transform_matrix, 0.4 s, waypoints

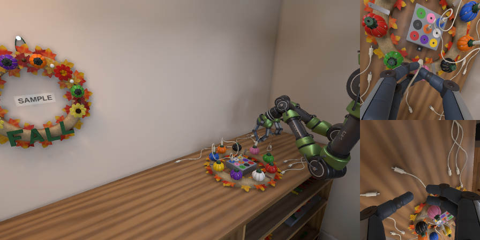R 585 -84 112, -23 25 -94, -90 32 31, 22, tips 0 -20 130, 12 19 131, -12 18 130. L 539 142 157, 13 21 -97, 95 24 18, 0, tips 0 5 144, 12 -9 146, -12 1 145. Base. Camera -93 1071 630, 81 -49 -31, -53 -85 -3
right matrix: -0.374 -0.898 -0.232 0.585 -0.915 0.317 0.250 -0.084 -0.151 0.305 -0.940 0.112; gripper: 0.022; thumb: 0.000 -0.020 0.130; index: 0.012 0.019 0.131; middle: -0.012 0.018 0.130
left matrix: -0.272 0.954 0.127 0.539 0.948 0.243 0.206 0.142 0.166 0.176 -0.970 0.157; gripper: 0.000; thumb: 0.000 0.005 0.144; index: 0.012 -0.009 0.146; middle: -0.012 0.001 0.145
base: 0.000 0.000 0.000

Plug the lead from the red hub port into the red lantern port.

right matrix: -0.161 -0.986 -0.044 0.568 -0.986 0.159 0.059 -0.093 -0.051 0.053 -0.997 0.093; thumb: 0.000 -0.021 0.129; index: 0.012 0.020 0.131
left matrix: -0.405 0.910 -0.093 0.525 0.914 0.405 -0.023 0.198 0.017 -0.094 -0.995 0.148; thumb: 0.000 -0.014 0.133; index: 0.012 0.009 0.137; middle: -0.012 0.014 0.137
